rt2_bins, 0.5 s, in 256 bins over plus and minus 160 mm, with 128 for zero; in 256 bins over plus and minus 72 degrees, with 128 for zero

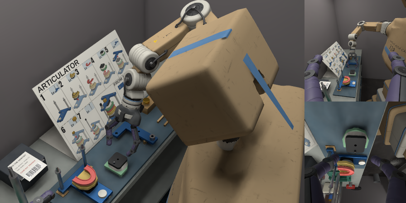R 362 -252 109, 12 44 -89, -97 25 0, 63, tips 0 -40 146, 0 39 147. L 359 182 503, -12 -99 -7, -99 12 -2, 126, tips 0 75 146, 0 -74 147. Base. Camera -2 473 1065, 24 -69 -68, -94 -33 1

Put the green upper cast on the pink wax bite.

0 129 133 106 128 128 128 133 128 129 128 128 127 128 128 128 128 128 128 128 0 128 128 128 128 128 128 128 128 128
